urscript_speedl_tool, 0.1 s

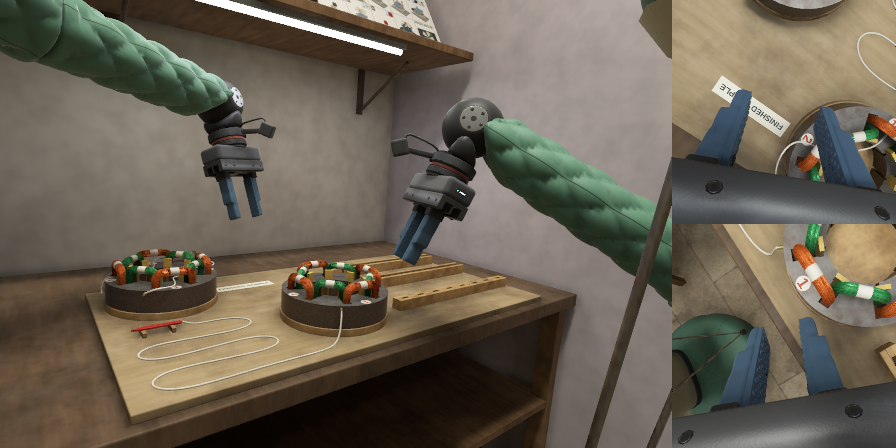R 113 132 604, -42 90 -11, -27 0 96, 24. L -164 106 769, 29 94 -17, -50 0 -87, 50. Base. Camera 1115, 1 15 99, 100 -6 0

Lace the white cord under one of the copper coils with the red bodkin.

speedl(in_tool([0.189, 0.053, 0.107, 0.11, -0.07, -0.28]), a=5) # right
rq_move(198) # right
speedl(in_tool([-0.062, -0.018, -0.044, 0.00, 0.10, 0.01]), a=5) # left
rq_move(140) # left
set_base([0.000, 0.000, 0.00])
